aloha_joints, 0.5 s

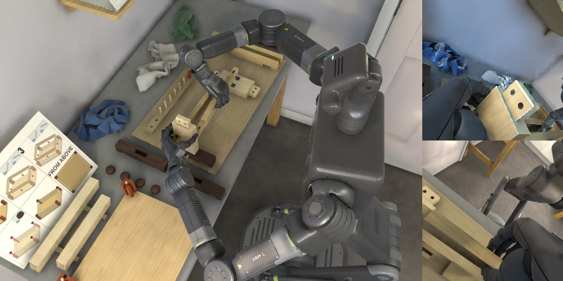R joints 89 46 -90 86 112 -107 -126, 422 -268 132, 10 -3 -99, -98 16 -10, 15, tips 15 32 124, 22 62 125, 4 62 126, -13 61 121, -27 60 110. L joints 47 28 -57 94 87 -26 44, 493 -77 158, -24 -93 -27, -97 25 0, 74, tips 16 -2 124, 21 -91 126, 5 -92 125, -12 -92 121, -28 -88 109. Torso joints 288. Base. Camera 183 617 1223, 16 -53 -83, -97 -25 -3
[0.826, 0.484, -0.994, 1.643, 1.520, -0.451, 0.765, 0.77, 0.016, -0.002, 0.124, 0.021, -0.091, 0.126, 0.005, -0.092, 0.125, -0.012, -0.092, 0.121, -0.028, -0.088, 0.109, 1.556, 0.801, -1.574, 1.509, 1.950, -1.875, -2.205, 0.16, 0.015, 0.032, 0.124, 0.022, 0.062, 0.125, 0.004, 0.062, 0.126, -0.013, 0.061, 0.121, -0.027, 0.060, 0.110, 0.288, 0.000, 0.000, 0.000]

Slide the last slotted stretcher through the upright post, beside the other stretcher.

[0.823, 0.484, -0.997, 1.639, 1.521, -0.454, 0.758, 0.62, 0.011, -0.035, 0.121, 0.020, -0.073, 0.126, 0.004, -0.082, 0.124, -0.011, -0.087, 0.122, -0.028, -0.088, 0.109, 1.590, 0.795, -1.619, 1.482, 1.974, -1.853, -2.240, 0.01, 0.014, 0.049, 0.118, 0.021, 0.052, 0.122, 0.005, 0.058, 0.124, -0.012, 0.056, 0.120, -0.027, 0.060, 0.110, 0.288, 0.000, 0.000, 0.000]
